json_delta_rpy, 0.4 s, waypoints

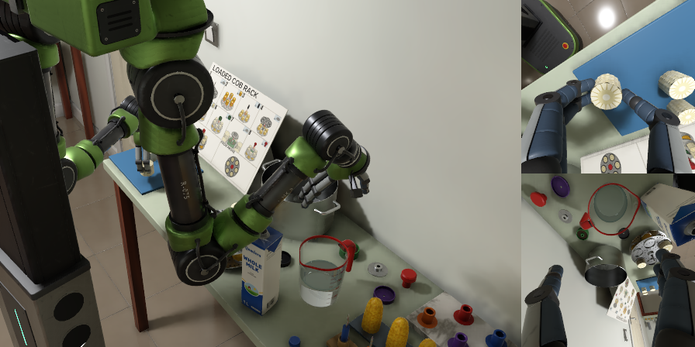R 445 -321 1167, 18 29 -94, -86 50 -1, 126, tips 0 -75 145, 12 74 147, -12 74 147. L 409 364 933, 0 0 -100, 71 71 0, 35, tips 0 25 145, 12 -26 146, -12 -27 147. Base. Camera -398 -859 1902, 61 55 -57, 69 -72 3

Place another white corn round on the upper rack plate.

{"right": {"position": {"x": -0.2, "y": -0.5, "z": -0.1}, "rotation": {"roll": 0.1, "pitch": 0.0, "yaw": 0.0}, "thumb": {"thumb_x": 0.0, "thumb_y": -0.6, "thumb_z": 0.2}, "index": {"index_x": 0.0, "index_y": -0.1, "index_z": 0.0}, "middle": {"middle_x": 0.0, "middle_y": -0.1, "middle_z": 0.0}}, "left": {"position": {"x": 6.8, "y": -159.7, "z": 37.8}, "rotation": {"roll": -0.2, "pitch": 0.0, "yaw": 0.0}, "grip": 0.16, "thumb": {"thumb_x": 0.0, "thumb_y": -12.3, "thumb_z": -3.3}, "index": {"index_x": 0.0, "index_y": 9.8, "index_z": -2.9}, "middle": {"middle_x": 0.0, "middle_y": 10.7, "middle_z": -2.8}}, "base": {"forward": 0.0, "left": 0.1, "turn_left": 0.0}}
